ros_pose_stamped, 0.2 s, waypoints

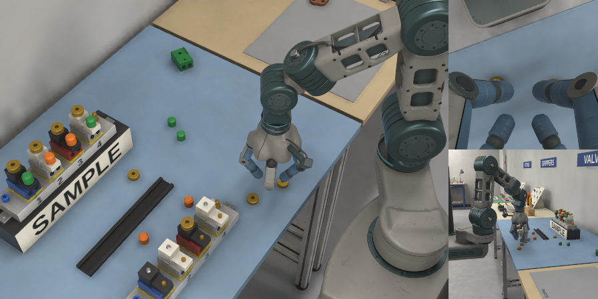R 376 8 71, 0 0 -100, 90 44 0, 35, tips 0 -27 157, 27 0 157, 0 27 157, -27 0 157. Base. Camera -19 742 1149, 37 -52 -77, -82 -57 0
pose: {position: {x: 0.3756, y: 0.0079, z: 0.0709}, orientation: {x: 0.529, y: 0.849, z: -0.001, w: 0.000}}
gripper: {position: 0.0349}
thumb: {thumb_x: 0.0000, thumb_y: -0.0268, thumb_z: 0.1572}
index: {index_x: 0.0268, index_y: 0.0000, index_z: 0.1574}
middle: {middle_x: 0.0000, middle_y: 0.0270, middle_z: 0.1573}
ring: {ring_x: -0.0268, ring_y: 0.0000, ring_z: 0.1573}
base: {forward: 0.0000, left: 0.0000, turn_left: 0.000}

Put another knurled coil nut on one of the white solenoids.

pose: {position: {x: 0.3671, y: -0.0219, z: 0.0550}, orientation: {x: 0.406, y: 0.914, z: 0.000, w: 0.000}}
gripper: {position: 0.0351}
thumb: {thumb_x: 0.0000, thumb_y: -0.0269, thumb_z: 0.1576}
index: {index_x: 0.0272, index_y: 0.0000, index_z: 0.1576}
middle: {middle_x: 0.0000, middle_y: 0.0271, middle_z: 0.1576}
ring: {ring_x: -0.0275, ring_y: 0.0000, ring_z: 0.1576}
base: {forward: 0.0001, left: 0.0000, turn_left: 0.000}
